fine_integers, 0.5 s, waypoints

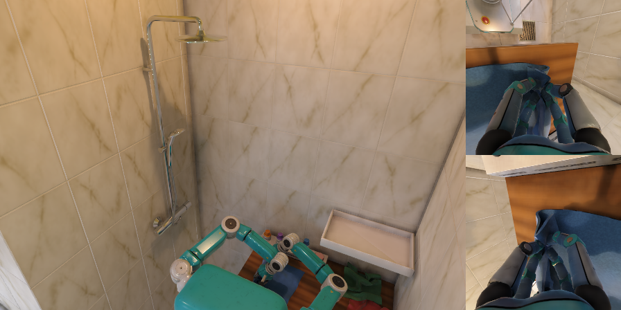R 491 11 46, 0 51 -86, -71 -61 -36, 5, tips 0 -4 124, 15 0 121, 0 15 119, -6 0 126. L 338 14 45, 0 50 -87, -71 62 35, 10, tips 0 8 123, 13 0 123, 0 -16 123, -3 0 122. Base. Camera -615 -357 1357, 77 42 -49, 47 -88 0
49107,1115,4624,-24333,10061,2793,515,0,-378,12445,1457,0,12118,0,1477,11944,-578,0,12641,33838,1369,4504,-10886,26419,6984,1008,0,767,12344,1262,0,12304,0,-1582,12254,-350,0,12160,0,0,0

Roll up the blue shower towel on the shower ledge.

49280,-158,3444,-23503,9763,3115,0,0,1634,11106,-510,0,10990,0,145,11223,2383,0,10561,33724,170,3185,-10548,25893,8046,4,0,-890,11291,-1114,0,10869,0,538,11008,1604,0,10711,-3,0,0
